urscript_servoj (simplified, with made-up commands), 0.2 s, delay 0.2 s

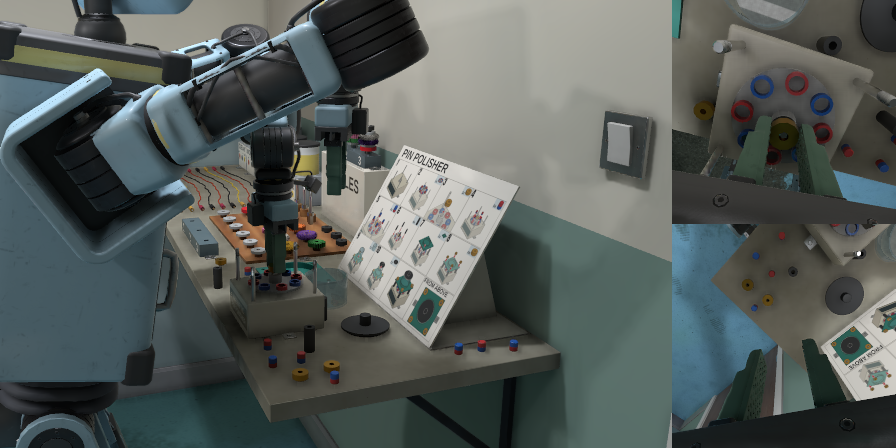R joints 131 36 -101 120 -64 84 -70, 340 -124 290, 0 0 -100, 50 87 0, 33. L joints 118 20 -118 127 90 -63 -73, 300 69 108, 2 0 -100, 7 -100 0, 24. Torso joints 508. Base. Camera -44 -1129 529, 34 90 -27, 93 -36 1
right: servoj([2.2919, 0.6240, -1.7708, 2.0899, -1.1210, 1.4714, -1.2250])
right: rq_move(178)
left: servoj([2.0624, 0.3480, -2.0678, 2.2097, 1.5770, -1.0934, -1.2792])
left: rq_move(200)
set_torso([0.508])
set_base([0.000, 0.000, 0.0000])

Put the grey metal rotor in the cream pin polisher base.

right: servoj([2.2948, 0.6245, -1.7690, 2.0917, -1.1198, 1.4725, -1.2233])
left: servoj([2.0578, 0.3437, -2.0631, 2.2108, 1.5787, -1.0999, -2.2047])
left: rq_move(213)
set_base([0.000, 0.000, -0.0001])
